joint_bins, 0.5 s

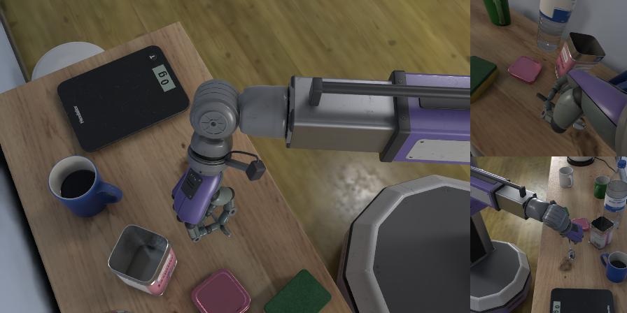R joints -11 90 114 29 -83 -36, 609 214 36, -39 3 -92, 58 79 -22, 0, tips 18 38 105, 20 52 101, 7 32 70, -8 28 64, -17 31 57. Torso joints 540. Camera 516 449 851, 11 -41 -91, -97 -24 -1

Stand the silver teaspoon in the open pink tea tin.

133 128 136 140 117 134 0 128 129 127 128 128 129 128 128 128 128 128 128 128 128 128 128
